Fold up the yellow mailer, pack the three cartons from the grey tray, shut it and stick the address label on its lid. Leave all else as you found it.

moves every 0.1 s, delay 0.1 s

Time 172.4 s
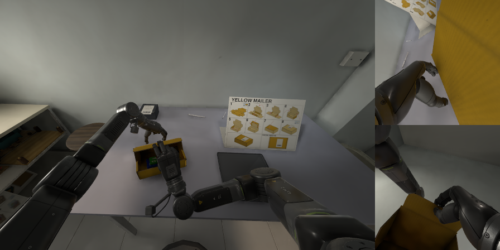C541 R474603330452510587497401510000t515546620i523557625m502556624r490543555l478542551e576613301 L461633367492600498407491466074t515497625i521407625m507409625r490459566l479461560e428585288 E485536

R499520509t504522488i498483492m504485492
R499518512e496500501 Lt501501500i505502501
R498517514498501499500 Lt502493500i504506501m500504500r500500499l500500499
R497516514 Lt503484500i504510501m500508499r500500497l500500497
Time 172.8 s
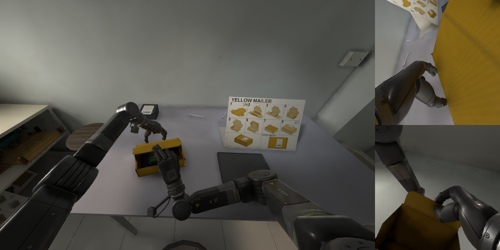C541 R474608330452503588500400503000t520551618i526561626m511559625r490543555l478542551e574615299 L460633368491600498407491465075t512497625i519405625m506409625r490459566l479461560e428585288 E485536

R498515514t499515492 Lt504476499i503515501m500512499l501500497
R498512513 Lt505481499m500508499r500500497
Lt505495500i505512501m500501500r500500497l501499497
Lt504506501i505509501m500495501
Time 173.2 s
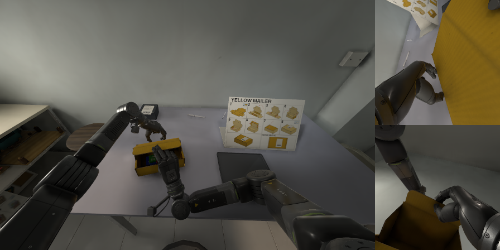C541 R473610331452502587500400503000t521554616i527563626m511562626r490543555l478542551e573616300 L461633368491600498407491464051t511479624i518407625m506419624r490460563l479461557e428585288 E485536

Lt504509501i505507501m500494501r500500497
R499510510497501497500t499508496i496486495m495486494 Lt504511501i506505501m501494501r500500497l500500498
R500513507496501497500t500501499i499497499m499497499 Lt504512500i506505500m501496500r500499498l500499499
R500515503495501497500t500499500i500501500m501500500 Li506504500m501497500r500499500l500499500
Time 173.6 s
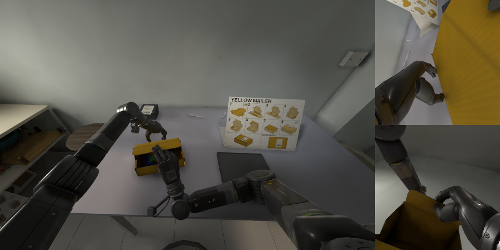C541 R473610331451503587500400503000t521555615i527565626m510563627r490543555l478542551e573616300 L461633368491600498407491464060t511485625i518406625m506413625r490460559l479460553e428585288 E485536

R500515499495501498500t499496502m501499500 Lt504508500r500499502l500500502
R499513497495501498500m500497499 Lt504506500m500498500r500500503l500501503
R499510498494500497500t500497501i499497499m499498499 L500500495499502499500
R499509500492500496500t499490503i498500499m499502498r500499502l500499501 Lt502504500r500501502l500500502
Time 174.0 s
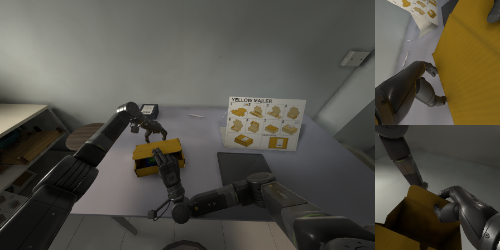C541 R474615329453508588498400508002t521552617i528570627m512568628r490543555l478542551e573617297 L461633367491600498407491465068t513492624i520408625m506411625r490459561l479460555e428585287 E485536

R499510503490500496500t497478506i497504498m498506497r500498507l501498503 Lr500500502l500500502
R499509504489500496500t496475506i497504498m495505496r500498507l501498506
R499506505487500495500t496480505i497501498m495502497r500499511l500500504 Li502501500
R499503505488500495500t497488502i496497499m496498498r500500509l500500502e504496504 Lr500500501
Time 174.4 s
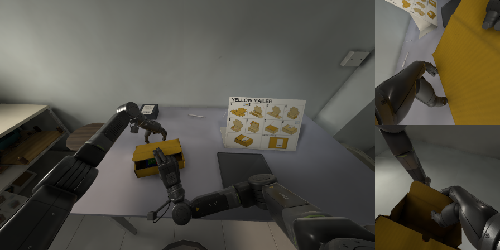C541 R474618330453521586494402520032t518531623i525578625m509577625r490540560l478540555e574618296 L461633367492600497406491466070t514494624i521409625m506410625r491459564l478460558e428585287 E485536

R499501505491500496500t498494501i497494499m495495499r499501509l500500502
Ri497491500m496492499r499502507l501499503 Ll500500501
Rt500498500i498488500m497490499r499503506l501499503
Rt500499500i498486500m498488499r499503506
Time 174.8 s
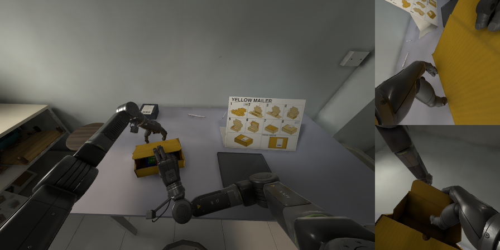C541 R473618330453529583492405529044t515522624i523582624m505580625r491538567l479539558e575617297 L461633367492600497407491466070t514494624i520408625m506410625r491459564l478460558e428585288 E485536

Ri499484500m499487498
Ri499483500m499486498
Ri499481499m501485497
Ri498480498m501484497
Ri498480498m501483497r498505506
Ri498479498m500482496r498506506
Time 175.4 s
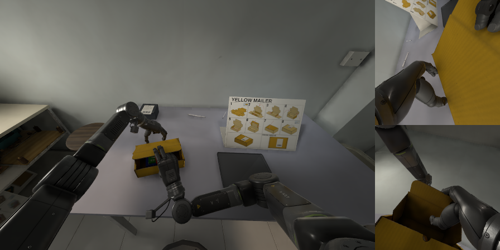C541 R473618331453529583493405529042t515522624i524579625m505578626r491537567l479539559e575617297 L461633367492600497407491465070t514494624i520408625m506410625r491459564l478460559e428585288 E485536

Ri498478498m500482496r498506505
Ri498477497m500481495
Ri497477497r499507505
R499502500499501495500t500495501i497482498m501486496r499507505
R499497494498502495500m501487496r499508505
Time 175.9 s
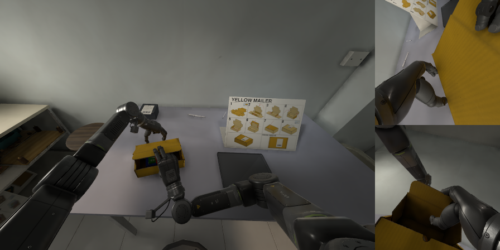C541 R473618331453528583494405529040t515522624i525577626m505576626r490537564l479539559e575617297 L461633367492600497407491465070t514495624i520409625m506410625r491459564l478460559e428585288 E485536

R498490488497503495500t500496500
R498486484497502495500m500488495r498507507
R498481488495502495500t500508499i500495499m500495498r499502505 Lt500502500i502500501m500499500r500500502l501500501
R499477498491501494500t500506500m500497499r500500503e497493508
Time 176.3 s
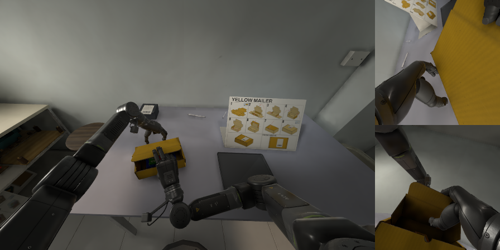C541 R473615327456532584494406533043t515517625i523574626m506575626r490541564l479539559e573618295 L461633366492600497406492466071t515495624i523409625m506410625r491459564l478460559e428585287 E485536

R499476505490500494500t500510499i500494499m500494499r500499500l500500499
R499484505t502519495i499488498m500487497r500500497l500500498
R500494501t503530489i498481496m500482494r500500497l501500497
R500498499500500499500t503526489i498482495m499483493r500500497
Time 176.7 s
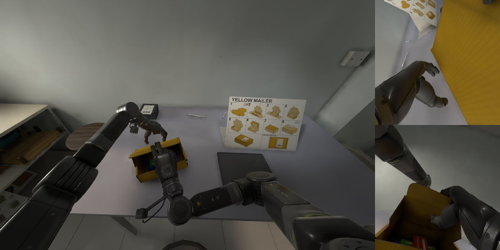C541 R473608327459543580489410543029t516529623i524572625m506573626r490539563l479539558e572616298 L461633366492600497406492467073t515497624i524409626m506409625r491459566l479460560e428585287 E485536

Rt502519492i498480495m499481493r500501498l501501498
Rt500508498i498482495m499483494r499501499l501501498
R500499499500500500500t500504500i498483495m499484494r499502499l500500498
Rt500505498i497485495l500500498
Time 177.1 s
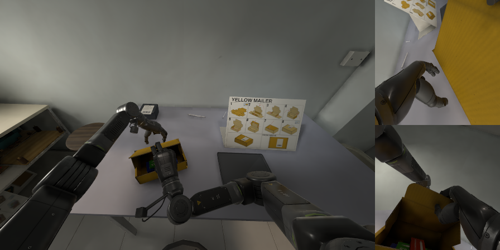C541 R473608327459543580489410542000t518553614i524563624m506564624r491539558l479540555e572616298 L461633366492600497406491467073t515497624i524409626m506409625r491459566l479460560e428585287 E485536

Rl500500498
Rt501507497m500487494r499502500l500501498
Rt501507497l500501498
Rt497476509i501502501m501502501r500501506l500500502
